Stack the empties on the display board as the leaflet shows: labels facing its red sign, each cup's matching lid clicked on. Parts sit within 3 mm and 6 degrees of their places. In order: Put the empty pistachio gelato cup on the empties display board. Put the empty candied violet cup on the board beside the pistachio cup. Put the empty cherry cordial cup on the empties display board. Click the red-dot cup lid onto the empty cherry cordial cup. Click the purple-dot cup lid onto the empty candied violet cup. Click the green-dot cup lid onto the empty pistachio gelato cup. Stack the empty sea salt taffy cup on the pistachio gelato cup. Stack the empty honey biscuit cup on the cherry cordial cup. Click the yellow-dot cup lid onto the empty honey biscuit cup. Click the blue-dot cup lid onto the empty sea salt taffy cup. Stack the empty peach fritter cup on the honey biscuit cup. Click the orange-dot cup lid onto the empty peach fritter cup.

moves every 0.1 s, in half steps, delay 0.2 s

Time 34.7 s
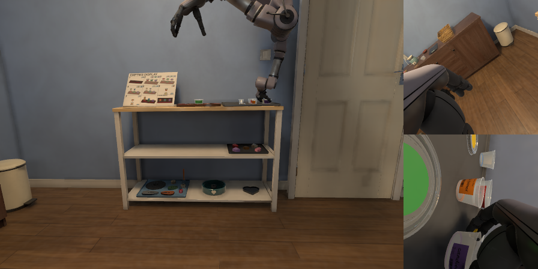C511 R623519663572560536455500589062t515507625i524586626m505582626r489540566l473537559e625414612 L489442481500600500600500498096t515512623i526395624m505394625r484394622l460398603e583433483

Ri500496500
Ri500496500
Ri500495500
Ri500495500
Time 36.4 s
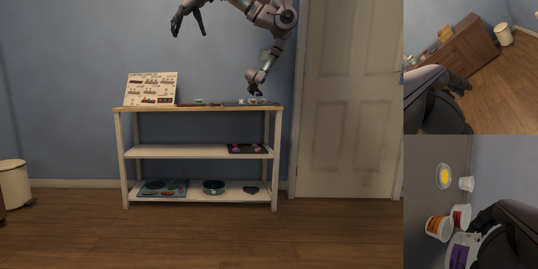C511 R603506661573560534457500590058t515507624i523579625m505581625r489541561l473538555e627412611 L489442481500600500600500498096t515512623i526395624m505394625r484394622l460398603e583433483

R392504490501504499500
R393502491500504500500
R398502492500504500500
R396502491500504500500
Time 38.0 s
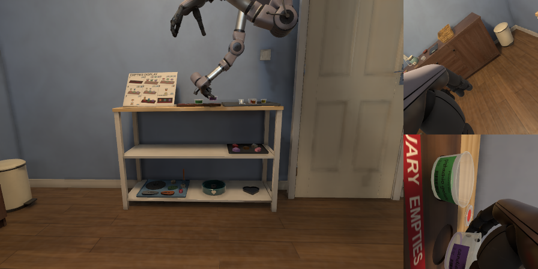C511 R519512653577559525469500595058t515507624i523579625m505581625r489541561l473538555e554434606 L489442481500600500600500498096t515512623i526395624m505394625r484394622l460398603e583433483

hold
R500502500
R500510503500500497500
R500518506
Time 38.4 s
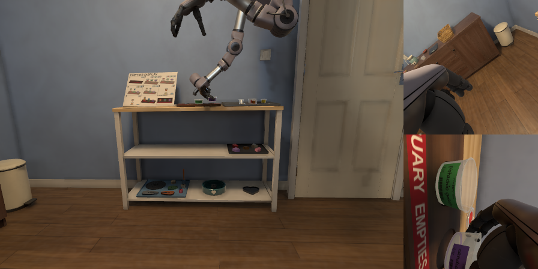C511 R518513653576560525468500595058t515507624i523579625m505581625r489541561l473538555e553434606 L489442481500600500600500498096t515512623i526395624m505394625r484394622l460398603e583433483

R500518506
R501514501
R500512500
hold
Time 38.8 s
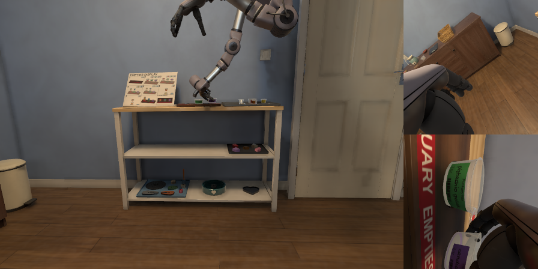C511 R518516654577559525468501595058t515507624i523579625m505581625r489541561l473538555e549433607 L489442481500600500600500498096t515512623i526395624m505394625r484394622l460398603e583433483

R500502500
hold
R500502500
hold
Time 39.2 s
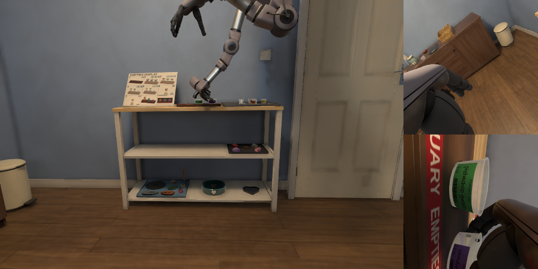C511 R518517654577559525468501595058t515507624i523579625m505581625r489541561l473538555e548433607 L489442481500600500600500498096t515512623i526395624m505394625r484394622l460398603e583433483

hold
Rt501504500i500499500m500499500
Rt500501500m500499500
R501500499t500499500i500501500m500501500
hold
Rt500499500i500501500m500502500
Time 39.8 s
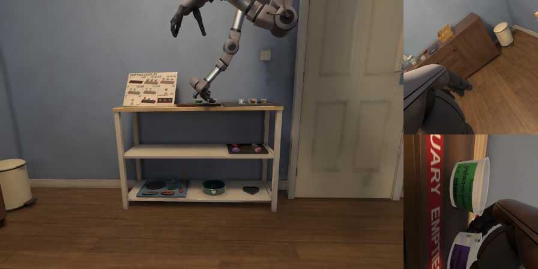C511 R518517654577559525468501595058t515506624i523578625m505581625r489541561l473538555e547433607 L489442481500600500600500498096t515512623i526395624m505394625r484394622l460398603e583433483

R500500500t500499500i500501500
Rt500497500i500504500m500503500
Rt500494500i501510500m500508500r500500502l500500501
Rt500492500i502517500m500511500r500499503l500499503
Rt500495500i502517499r500499504
Rt500499500i501514499l500500503
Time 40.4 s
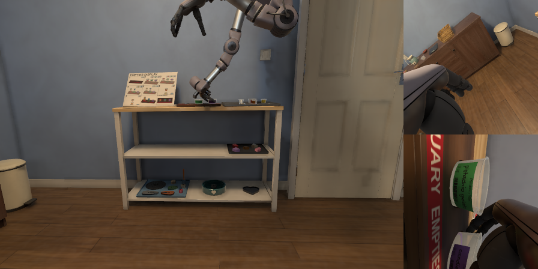C511 R518517654577559525468501595070t515501624i524585625m505588625r489541562l473538556e548433607 L489442481500600500600500498096t515512623i526395624m505394625r484394622l460398603e583433483

R500502500499500499500t500502500r500500502
R500498500i500498500l500500501
R499490501i499494501r500500501
R501480501500498500500i499494501
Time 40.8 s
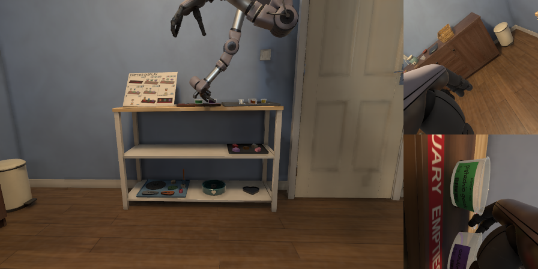C511 R518517654577558525468501595084t515499624i526601624m505594625r489540565l473538559e547433607 L489442481500600500600500498096t515512623i526395624m505394625r484394622l460398603e583433483

R507462501500492500500
R520450504499486501500i500498500
R546458514499476501500
R569472524500468503500
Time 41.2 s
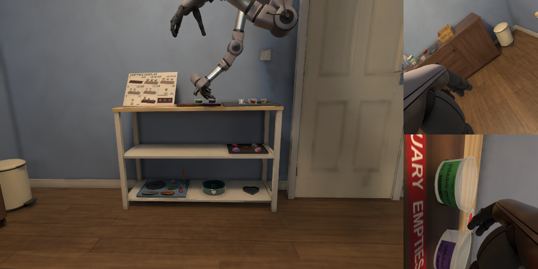C511 R519511654576559528465501594080t515499624i525595625m505594625r489540566l473538559e554434607 L489442481500600500600500498096t515512623i526395624m505394625r484394622l460398603e583433482

R584486529500464503500
R584494529500464503500
R584496532500462503500
R583498530499464501500
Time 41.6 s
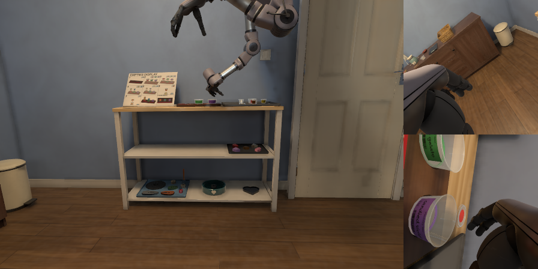C511 R533506660566561544444501583079t515500624i525594625m505594625r489540566l473538559e581434608 L489442481500600500600500498096t515512623i526395624m505394625r484394622l460398603e583432482

R585500530497464503500
R584500529497464503500
R585500530497464503500
R584500532497462503500
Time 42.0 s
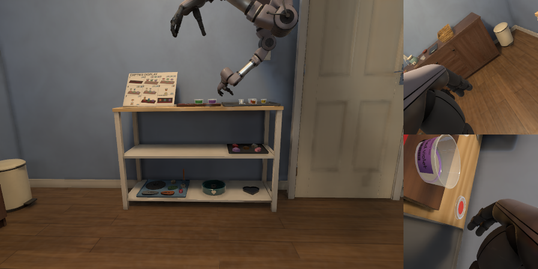C511 R550505667551563559424501565079t515500624i525594625m505594625r489540566l473538559e606426613 L489442481500600500600500498096t515512623i526395624m505394625r484394622l460398603e583432482

R581498532497464503500
R584500532496464502500
R586500533496464502500
R586500533496464502500
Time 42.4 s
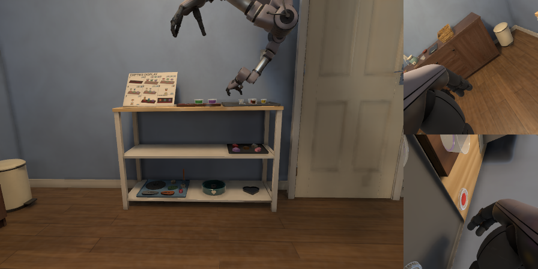C511 R567505673532565569409500541079t515500624i525594625m505594625r489540566l473538559e624413623 L489442481500600500600500498096t515512623i526395624m505394625r484394622l460398603e583432482

R583500533496464502500
R584500535496464502500
R583502533496464502500
R581504532494466500500
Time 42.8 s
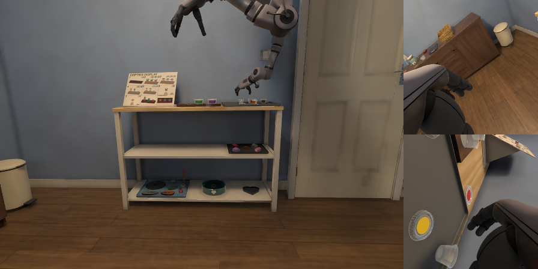C511 R585505681512566574401500515079t515500624i525594625m505594625r489540566l473538559e632398637 L489442481500600500600500498096t515512623i526395624m505394625r484394622l460398603e583432482

R568510528494472500500
R550514523497478500500
R526510513499488499500
hold
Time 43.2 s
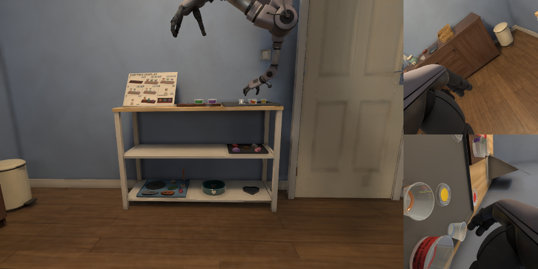C511 R600507687494569572400500491079t515500624i525594625m505594625r489540566l473538559e631393646 L489442481500600500600500498096t515512623i526395624m505394625r484394622l460398603e583433482

R500502500
hold
R500504500
R500524500499500501500
R500546500
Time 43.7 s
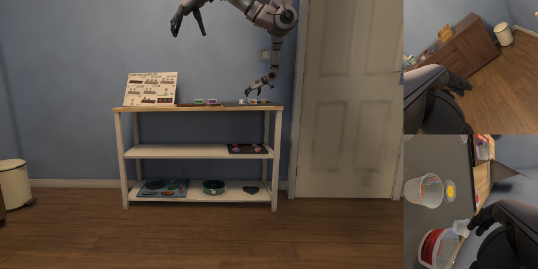C511 R602508688492569572401500488079t515500624i525594625m505594625r489540566l473538559e630394647 L489442481500600500600500498096t515512623i526395624m505394625r484394622l460398603e583433483

R499550499
R500540500
R500526500
R500514500
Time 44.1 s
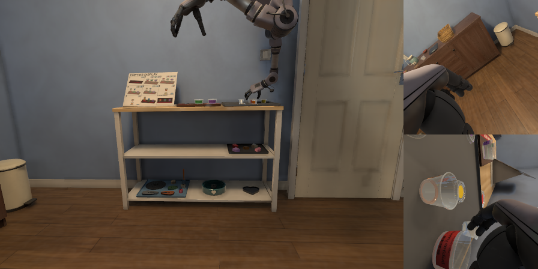C511 R602515688491569571401499488079t515500624i525594625m505594625r489540566l473538559e625402645 L489442481500600500600500498096t515512623i526395624m505394625r484394622l460398603e583433483

R501506501
hold
hold
Rt500502500i500497500m500498500
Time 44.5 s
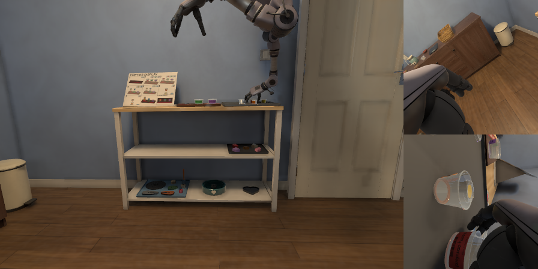C511 R602519688491569571401500488079t515500624i525594625m505594625r489540566l473538559e621407644 L489442481500600500600500498096t515512623i526395624m505394625r484394622l460398603e583433483

Rt500505500i499494500m500495500
Rm500495500
Rt500505500i499494500m500495500
Rt500505500i499494500m500495500
Rt500505500i499494500m500495500
